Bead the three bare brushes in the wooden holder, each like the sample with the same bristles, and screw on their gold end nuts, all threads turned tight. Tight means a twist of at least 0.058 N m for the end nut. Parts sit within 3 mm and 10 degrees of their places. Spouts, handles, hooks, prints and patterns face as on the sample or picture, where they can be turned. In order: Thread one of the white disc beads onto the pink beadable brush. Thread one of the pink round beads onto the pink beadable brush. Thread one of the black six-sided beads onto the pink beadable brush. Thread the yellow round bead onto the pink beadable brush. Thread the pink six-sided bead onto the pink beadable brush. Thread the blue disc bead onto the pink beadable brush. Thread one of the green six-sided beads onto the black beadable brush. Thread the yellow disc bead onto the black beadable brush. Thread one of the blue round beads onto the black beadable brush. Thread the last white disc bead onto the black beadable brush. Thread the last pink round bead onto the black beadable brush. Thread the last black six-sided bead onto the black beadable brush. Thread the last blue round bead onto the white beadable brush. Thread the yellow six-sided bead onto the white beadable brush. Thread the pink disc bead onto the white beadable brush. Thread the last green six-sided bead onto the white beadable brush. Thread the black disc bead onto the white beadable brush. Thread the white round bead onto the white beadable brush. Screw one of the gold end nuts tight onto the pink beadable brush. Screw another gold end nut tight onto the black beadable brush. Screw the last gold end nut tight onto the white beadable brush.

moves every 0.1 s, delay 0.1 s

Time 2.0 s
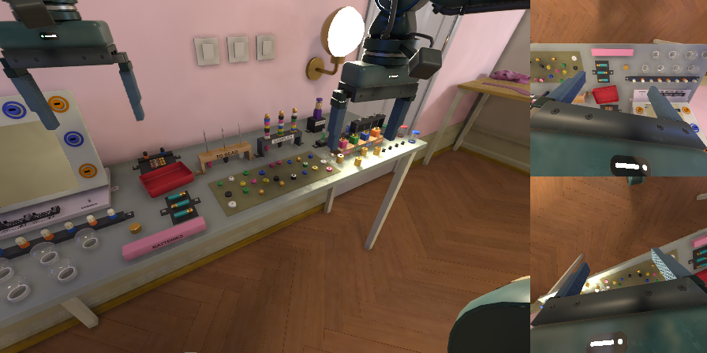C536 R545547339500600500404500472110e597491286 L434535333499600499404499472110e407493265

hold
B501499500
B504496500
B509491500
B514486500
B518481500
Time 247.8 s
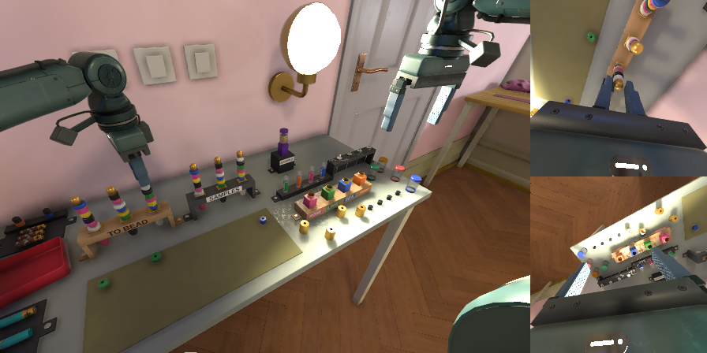C536 R577547357500600500404500472110e605500288 L434575347500600500421500562023e401526280

L500499500500441499500
L500500500500441500500
L500501500500442500500e501495500
L500500500500442500500
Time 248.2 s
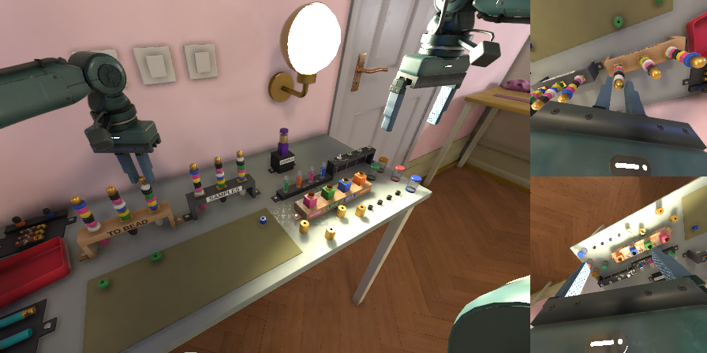C536 R577547357500600500404500472110e605500288 L433575347500600500400500493023e400526280

L500500500500441499500
L500500500500442499500e501495500
L500500500499442499500
L500499500500441500500
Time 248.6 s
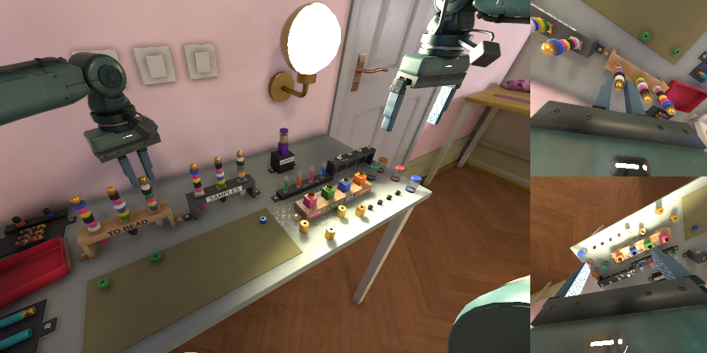C536 R577547357500600500404500472110e605500288 L433575347500600500438500422023e401524279

L500500500500441500500e501495499
L500500500500442500500
L501500500500441499500
L501500500500441499500e502493499
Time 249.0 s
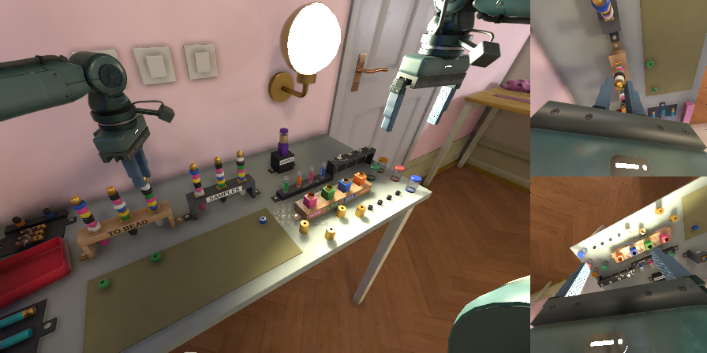C536 R577547357500600500404500472110e605500288 L434575347500600500527500404023e401522279

L500500500500445499500
L500499500500465500500
L500500500500486500500
hold
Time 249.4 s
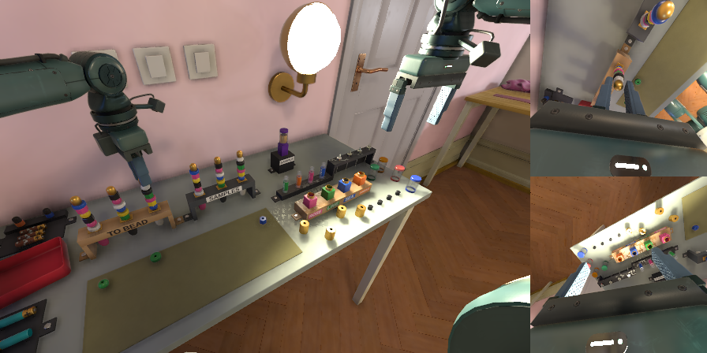C536 R577547357500600500404500472110e605500288 L434575347500600500572500430023e402520279

hold
L500501500500501500478
hold
hold
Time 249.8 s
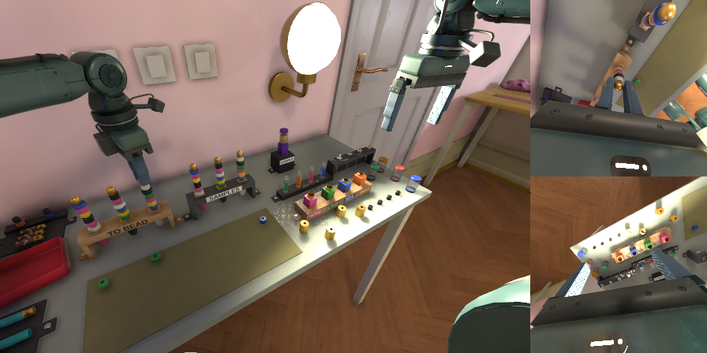C536 R577547357500600500404500472110e605500288 L434575347500600501572500430016e402520279

hold
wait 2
L499500500500523500500
L499501500500546500500
L499501500500557501500e499504501
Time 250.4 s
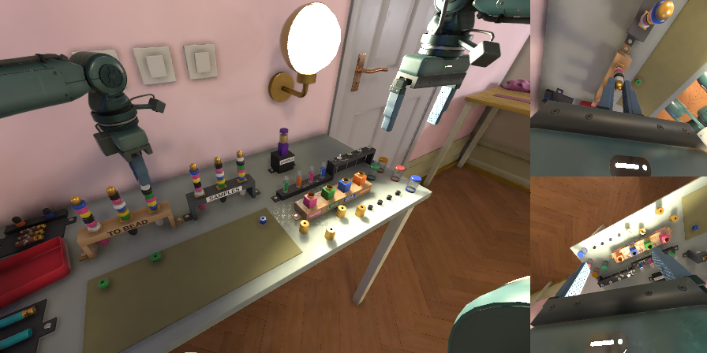C536 R577547357500600500404500472110e605500288 L434575347500600500563500422015e402520279

L500502500500558501500
L500502501501559501500
L500502501501559500500e499504501
L499502500500558500500
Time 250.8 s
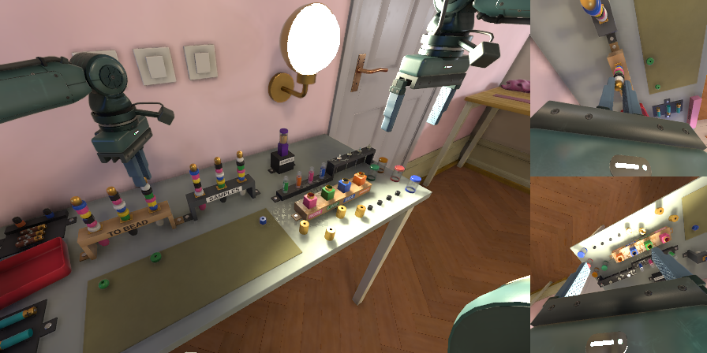C536 R577547357500600500404500472110e605500288 L434575347500600500486500401015e401523279

L500502500500559500500
L500502500500559500500
L500502501501558501500e499504500
L500502501501558501500
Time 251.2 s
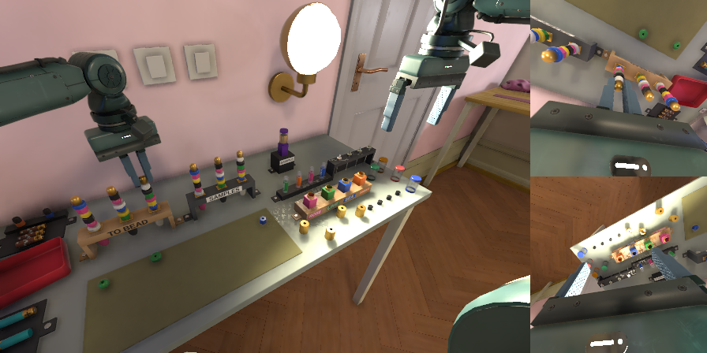C536 R577547357500600500404500472110e605500288 L434575347500600500412500453015e400525280

L500503500500559500500
L500503500500559500500e500503501
L499503500500558500500
L500503500500558501500
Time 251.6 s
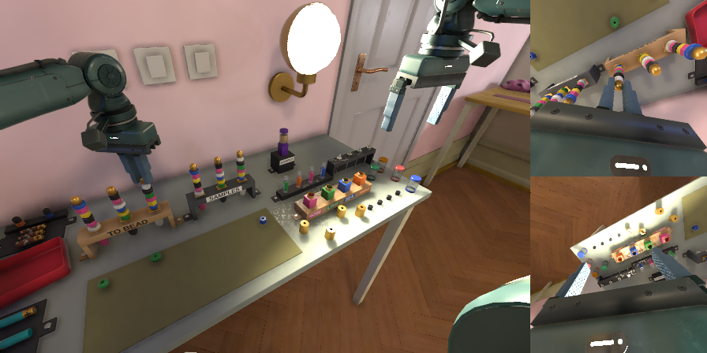C536 R577546357500600500404500472110e605500288 L434575347501600500403501524015e400526280

L500503501500559501500
L500503500500559501500e501502502
L499503500500558500500
L500503500501558500500
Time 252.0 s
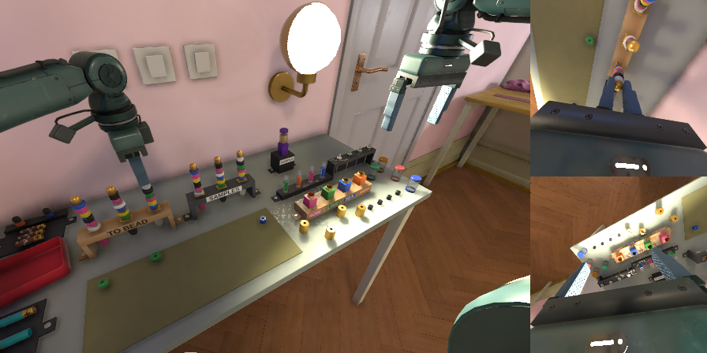C536 R577546357500600500404500472110e605500288 L434575347500600500453500588015e401527280

L500503501501558500500e499503500
L500502501500558500500
L500502500500559501500
L500502500501559500500e499504501
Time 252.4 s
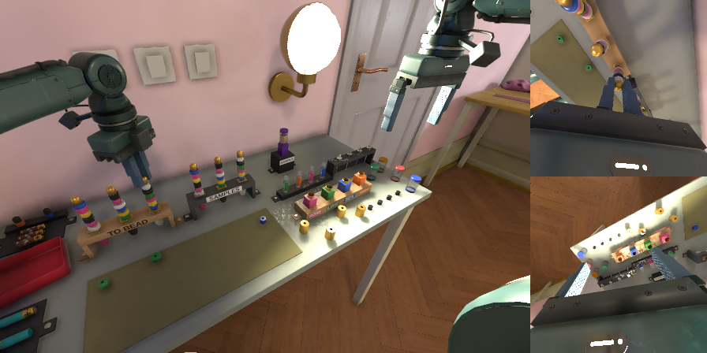C536 R577547357500600500404500472110e605500288 L433575347500600499542501591015e400529280

L500502500501559500500
L500502500500559500500e500501500
L500502500500559501500
L500502500500558500500
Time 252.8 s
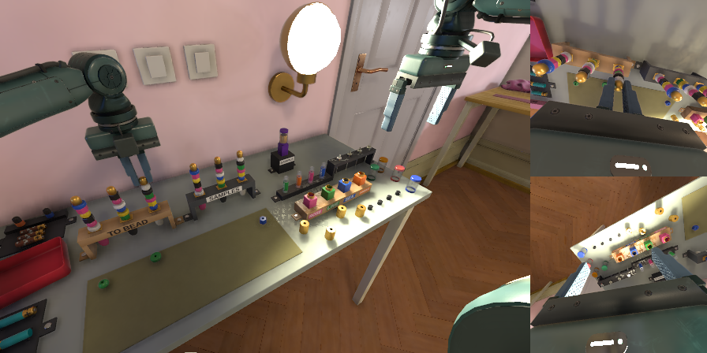C536 R577546357500600500404500472110e605500288 L433575347500600500596500529015e400529280

L500502500500555500500
L500502500500535500500e499501499
L500502500500514500500
hold
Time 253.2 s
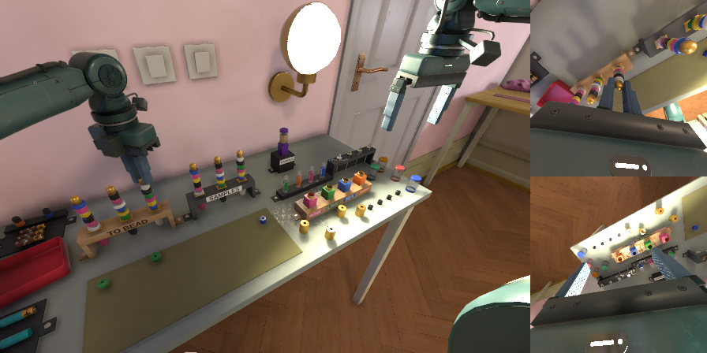C536 R577546357500600500404500472110e605500288 L434575347500600500595500467015e400530280

L499502500500500500500
L500502500500500500510
L500502500500500500508
hold
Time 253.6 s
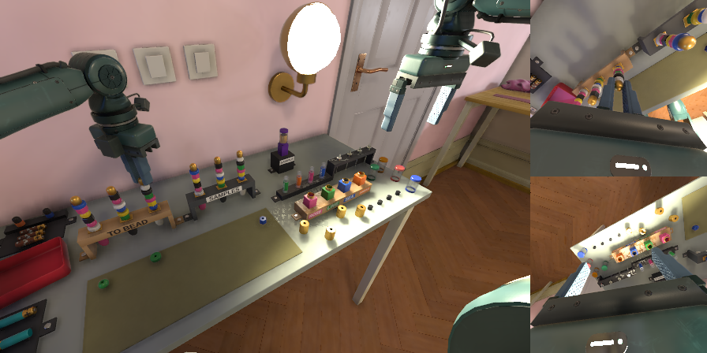C536 R577547357500600500404500472110e605500288 L434575347500600500594500466016e400530280

hold
L500500500500495500500
L500499500500476500500
L500499500500456500500e499497498
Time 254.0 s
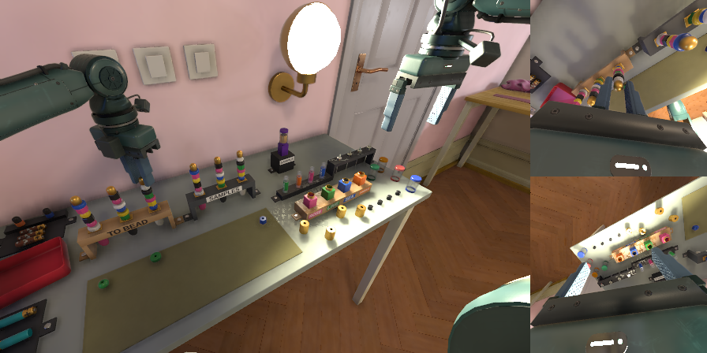C536 R577547357500600500404500472110e605500288 L434576347500600500596500472023e400530280

L500499500500444500500
L500499500500442500500
L500500500500442500500e501497501
L500500500500441500500
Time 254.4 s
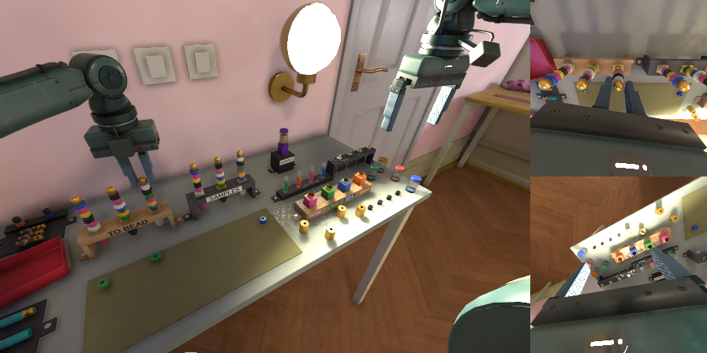C536 R577547357500600500404500472110e605500288 L434575347500600500592500538023e400530280

L500499500500441500500
L500500500499441499500e501496500
L500500500499441499500
L500499500500442500500
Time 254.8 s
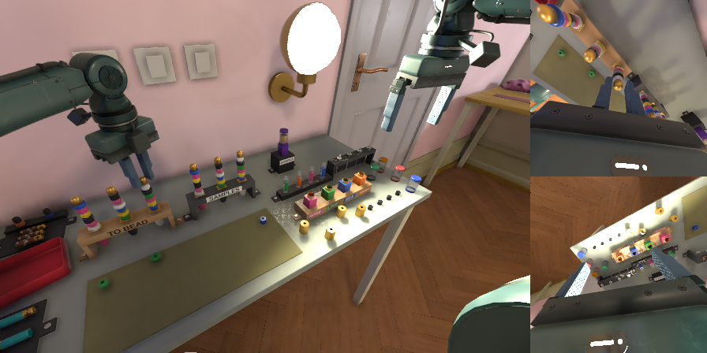C536 R577547357500600500404500472110e605500288 L433575347500600500523500597023e400528280

L500500500500442500500e500497499
L500500500500441500500
L500500500500441499500
L500500500500442499500e500496500
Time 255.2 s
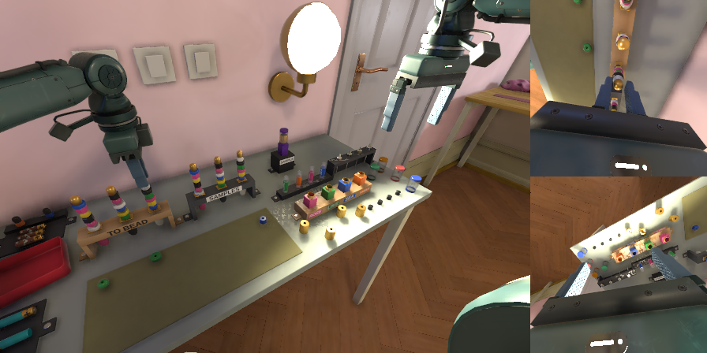C536 R577546357500600500404500472110e605500288 L434575347500600500444500583023e400527280

L500500500499442500500
L500500500499441500500
L500500500500442499500e500495499
L500500500500441499500
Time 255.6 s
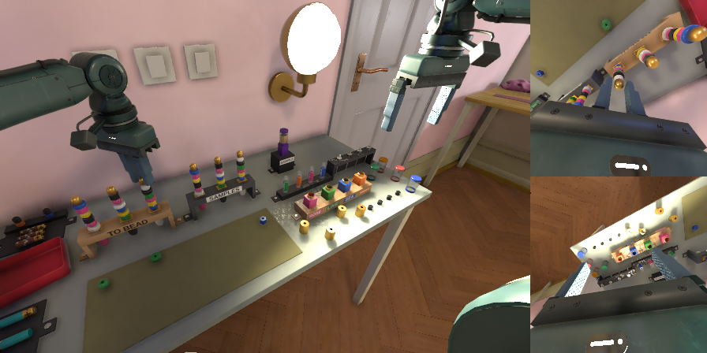C536 R577547357500600500404500472110e605500288 L434575347500600500403500524023e401526280

L500499500500441500500
L500500500499441500500
L500500500500442500500e501494499
L500500500500442499500
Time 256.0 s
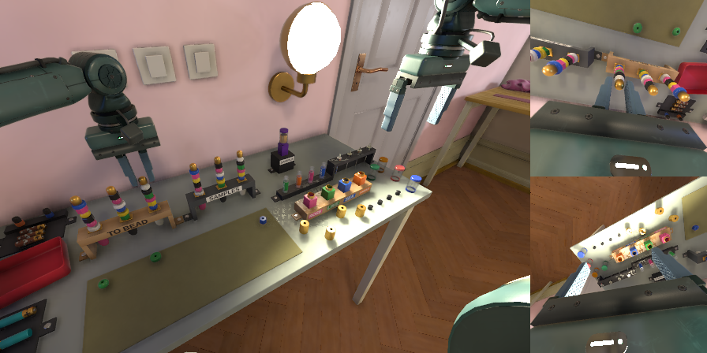C536 R577546357500600500404500472110e605500288 L433575347500600500417500444023e401525279

L500500500500442499500
L500501500499441499500e502495500
L500500500499442500500
L500499501500442500500
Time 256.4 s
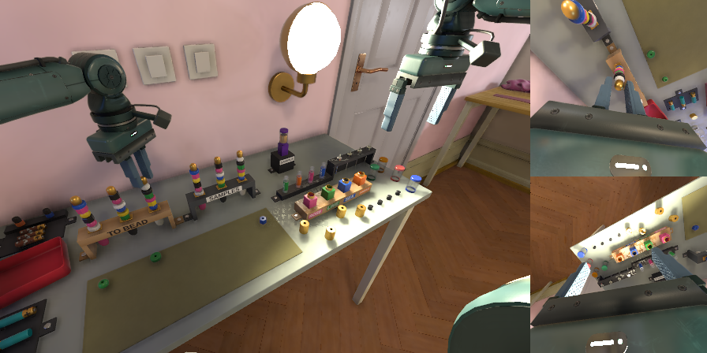C536 R577546357500600500404500472110e605500288 L433575347500600500486500401023e401522279

L500500500500441500500
L500500500500445500500e501495499
L500500500500465500500
L501500500500486500500
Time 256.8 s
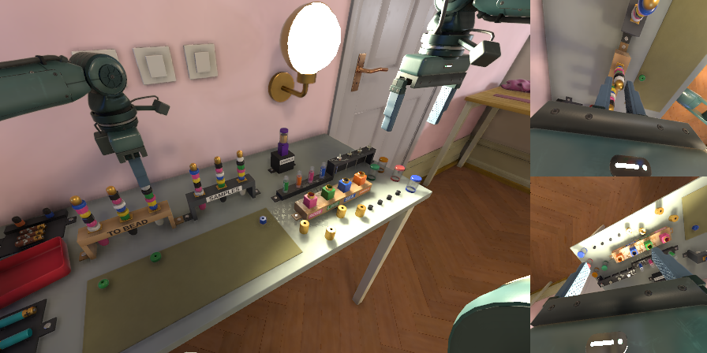C536 R577546357500600500404500472110e605500288 L433575347500600500563500422023e402521279

L500500500
hold
L500500500500501500477
hold
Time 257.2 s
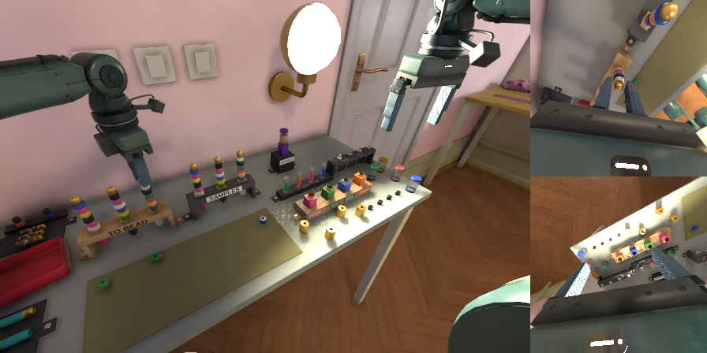C536 R577547357500600500404500472110e605500288 L433575347500600500572500431023e402520279

hold
hold
hold
hold
L500500500500523500500
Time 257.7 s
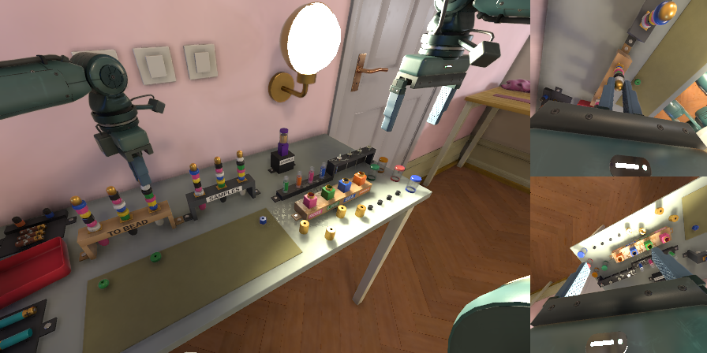C536 R577547357500600500404500472110e605500288 L433575347500600500571500430016e402520279

L500501500500546500500e499503500
L500501500500557500500
L500501500501558500500
L499502500501559500500e497505500
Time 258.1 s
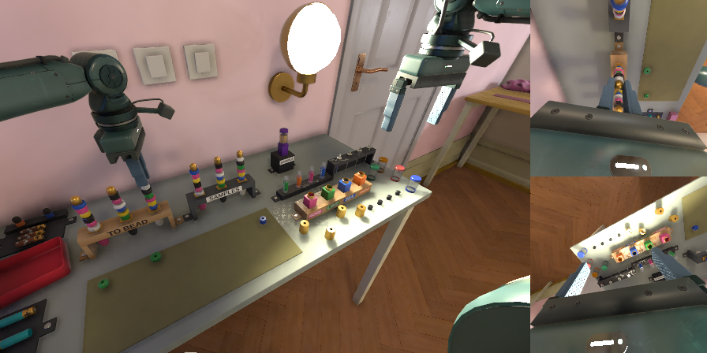C536 R577547357500600500404500472110e605500288 L434575347500600500518500402016e401521279

L499502501501559501500
L499502501500558501500
L500502501500559501500e500505501
L500502500500559500500
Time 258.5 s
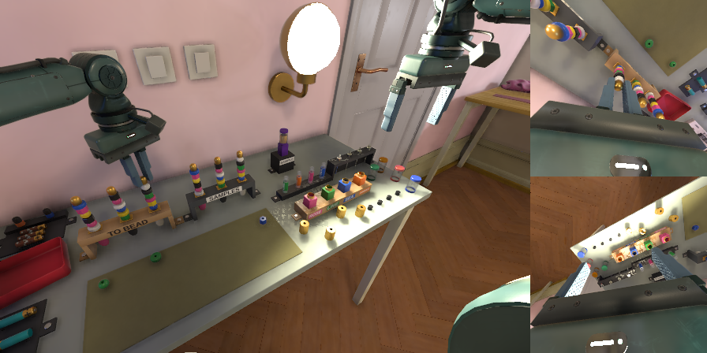C536 R577547357500600500404500472110e605500288 L433575347500600500439500421016e401524279

L500502500501558500500
L500502500500558500500e499504500
L500502500500559500500
L500502500500559501500
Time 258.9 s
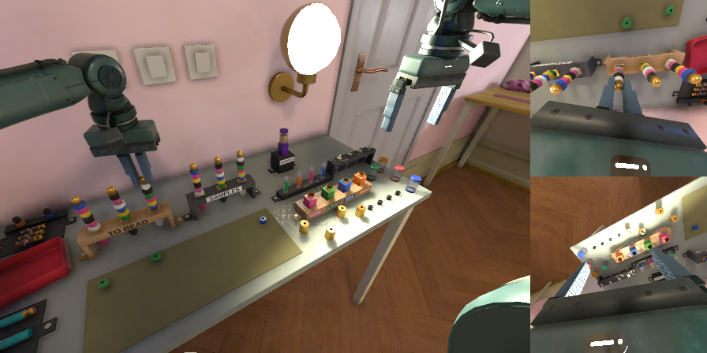C536 R577547357500600500404500472110e605500288 L434575347500600500400500503016e400526280

L500503501501559501500e500503501
L500502501501559500500
L500502500500558500500
L499503500500558501500e500503501
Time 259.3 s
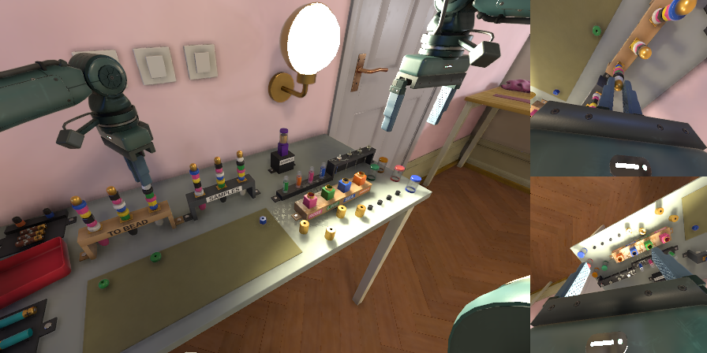C536 R577547357500600500404500472110e605500288 L434575347501600500428500569016e400527280

L500503500500558501500
L500502500500559500500
L500502500500559500500e500503501
L500502500501559500500
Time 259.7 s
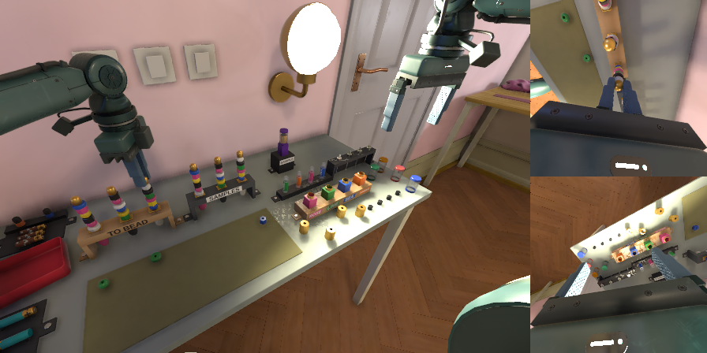C536 R577547357500600500404500472110e605500288 L434575347500600499503501600015e400528280

L500502500501558500500
L500502501501559500500e500502501
L500502501500559501500
L500502500501559501500
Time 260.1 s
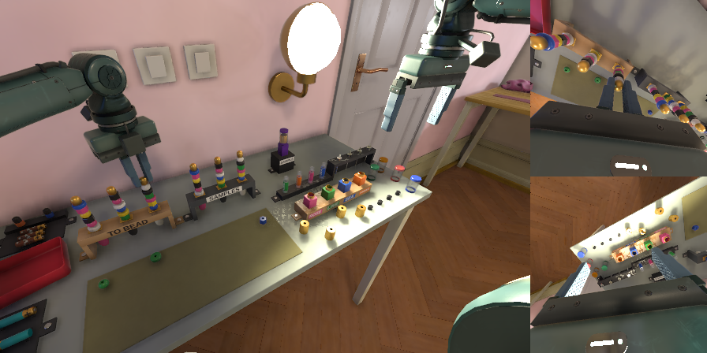C536 R577547357500600500404500472110e605500288 L433575347500600500576500565015e400529280

L500502500500559500500e499502499
L500502500500558500500
L500502500500554500500
L500502500500536500500
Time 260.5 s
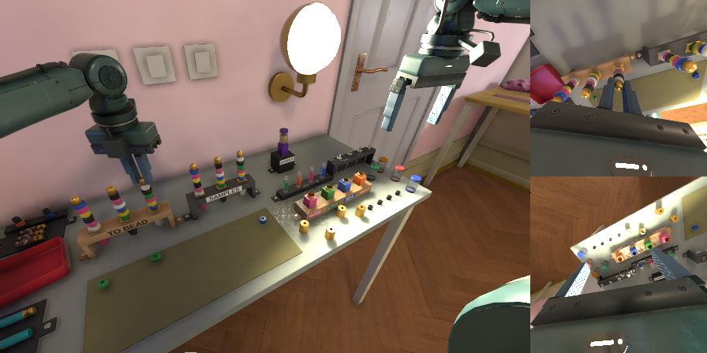C536 R577547357500600500404500472110e605500288 L434575347500600500599500488015e400530280

hold
hold
hold
L500502500500500500510
L500502500500500500508
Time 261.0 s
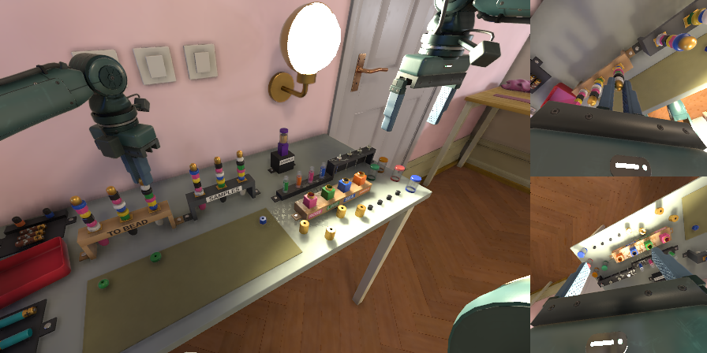C536 R577547357500600500404500472110e605500288 L434575347500600500594500467015e400531281

hold
hold
L500500500500487500500
L500499500500465500500e500495499
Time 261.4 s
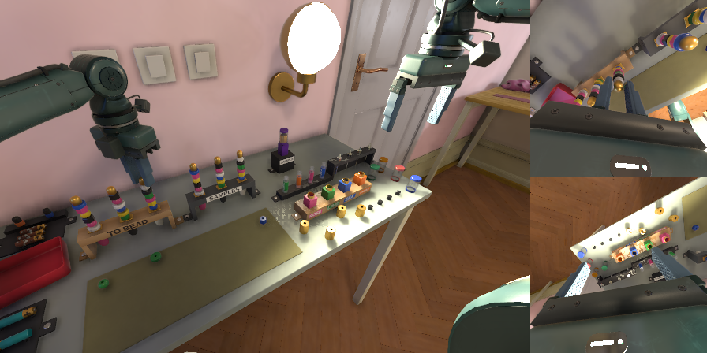C536 R577546357500600500404500472110e605500288 L434576347500600500594500466023e400531280

L500499500500448500500
L500499500500443500500
L500500500500441500500
L500499500500441500500e500496499
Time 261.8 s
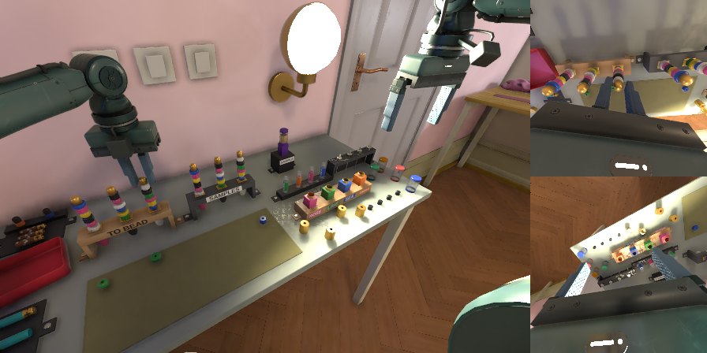C536 R577546357500600500404500472110e605500288 L434576347500600500596500528023e400530280

L500499500499442500500
L500499500499442499500
L500501500500441499500e500496500
L500500500500441500500
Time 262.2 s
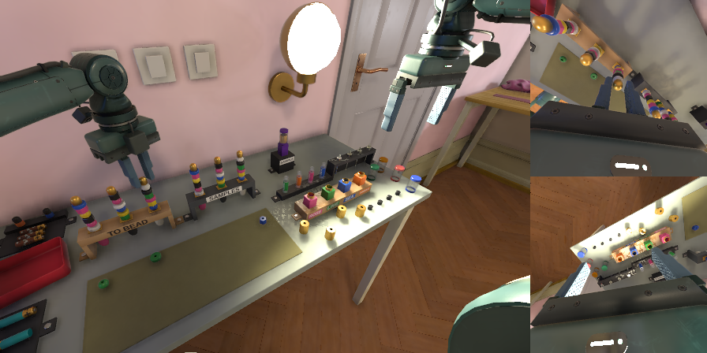C536 R577547357500600500404500472110e605500288 L434575347500600500544500590023e400529280

L500499500500441500500
L500500500499442500500
L500501500499442500500e501496499
L500500500500442500500
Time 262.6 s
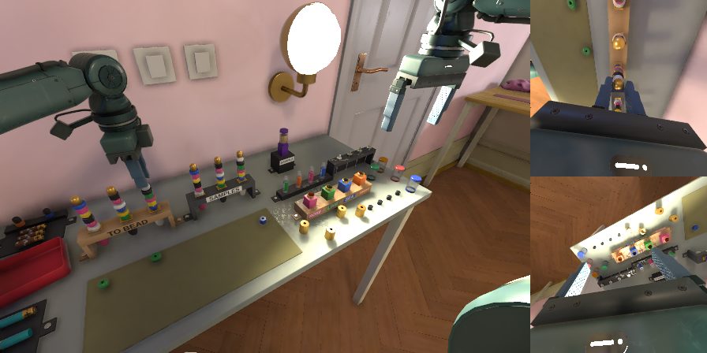C536 R577547357500600500404500472110e605500288 L433575347500600500462500593023e400528280

L500499500500441500500
L500500500500442499500e499496498
L500500500500442499500
L500500500500441500500
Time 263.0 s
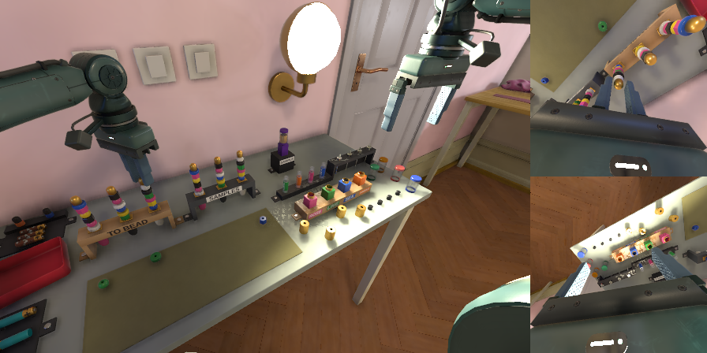C536 R577547357500600500404500472110e605500288 L434575347500600500406500534023e400526280

L500500500499442500500e502495500
L500500500500441499500
L500499500500442499500
L500500500500442500500
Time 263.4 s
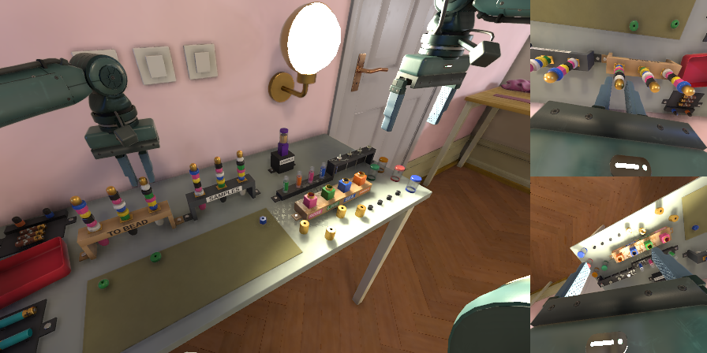C536 R577547357500600500404500472110e605500288 L434575347500600500412500453023e401524279

L500500501499442500500e503494500
L500500500500441500500
L500500500500441499500
L500500500500442499500e501494499
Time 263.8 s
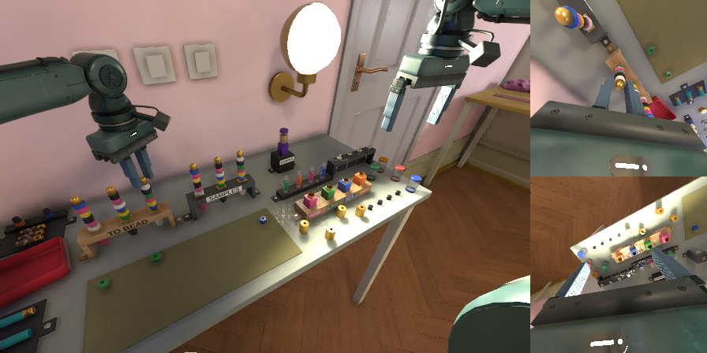C536 R577547357500600500404500472110e605500288 L433575347500600500476500403023e401523279

L500500500500442500500
L501499500500441500500
L501500500500454500500
L500500500500476500500
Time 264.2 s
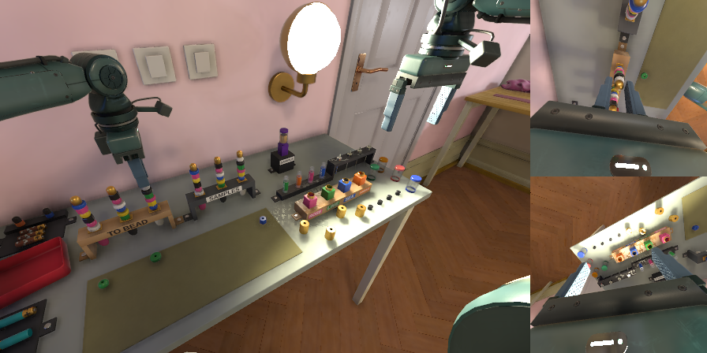C536 R577547357500600500404500472110e605500288 L433575347500600500555500417023e401521279

hold
hold
hold
L500500500500500500477
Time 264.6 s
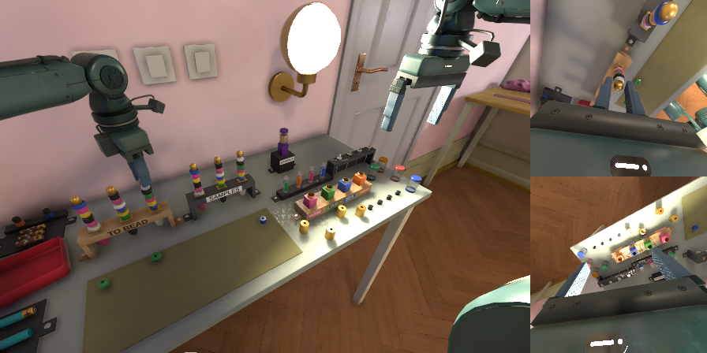C536 R577547357500600500404500472110e605500288 L434575347499600500572501430023e402520279

hold
hold
hold
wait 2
L500501500500524500500
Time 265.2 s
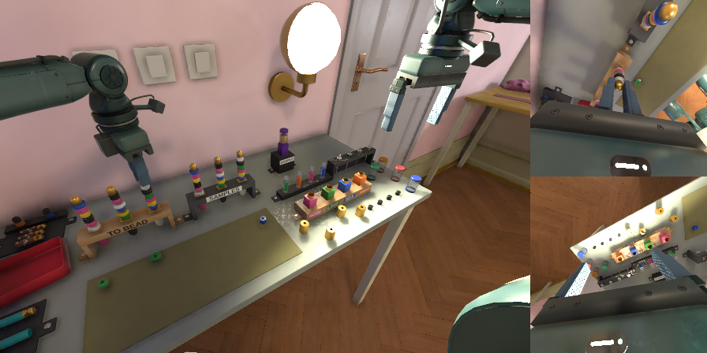C536 R577547357500600500404500472110e605500288 L433575347499600500572501430016e402520279

L500501500500547500500e499503500
L500501500500557500500
L499502500500558500500
L499502501500558500500e499505501
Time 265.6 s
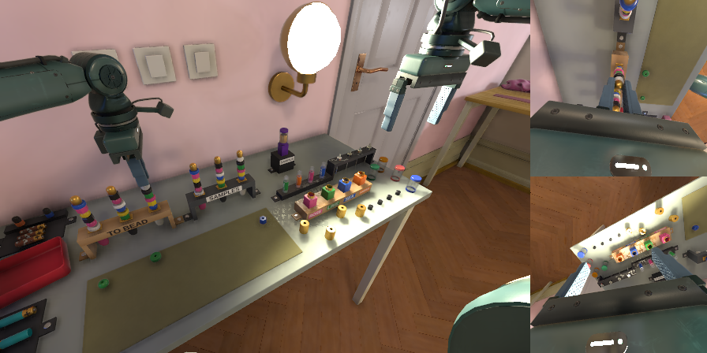C536 R577546357500600500404500472110e605500288 L434575347500600500527500404016e401521279

L499502501500559500500
L500502501501559501500
L500502500501558501500e498504500
L500502500501558500500
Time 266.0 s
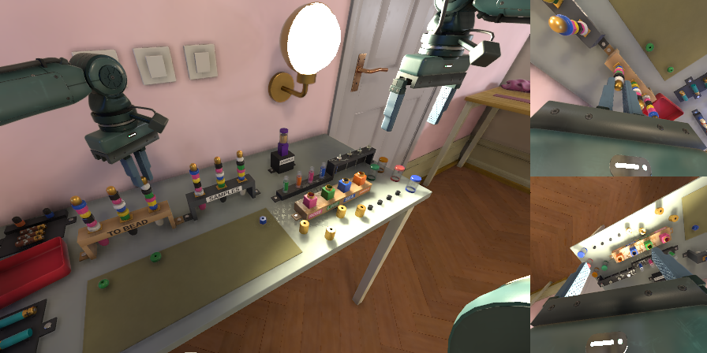C536 R577546357500600500404500472110e605500288 L433575347500600500447500415016e401524279

L500502501500559500500
L500503501500559500500e501504502
L500503500500558500500
L500503500501558500500
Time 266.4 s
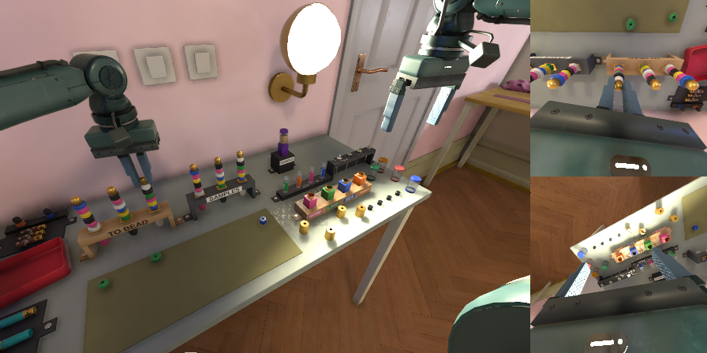C536 R577547357500600500404500472110e605500288 L434575347500600500400500493016e400526280

L499503500501558501500
L499503501500559501500e501502501
L500503501500559501500
L500503500500558500500
